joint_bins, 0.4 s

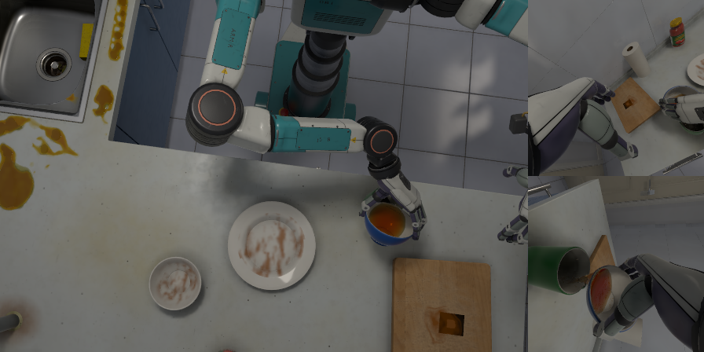R joints 101 10 -103 110 31 -60 29, 513 170 155, 72 -11 -69, 18 98 3, 93, tips 15 -13 120, 21 109 116, 4 108 122, -12 105 119, -29 99 100. L joints 106 68 -61 111 83 -98 40, 480 310 379, 0 0 -100, -100 0 0, 93, tips 15 10 122, 21 -103 119, 4 -105 123, -13 -106 119, -28 -102 98. Torso joints 361. Camera 614 -107 1157, -16 -1 -99, -13 99 1

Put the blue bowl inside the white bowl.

121 119 114 141 73 94 138 251 128 128 128 128 128 128 128 128 128 128 128 128 128 128 128 128 128 128 128 128 128 128 255 128 128 128 128 128 128 128 128 128 128 128 128 128 128 128 128
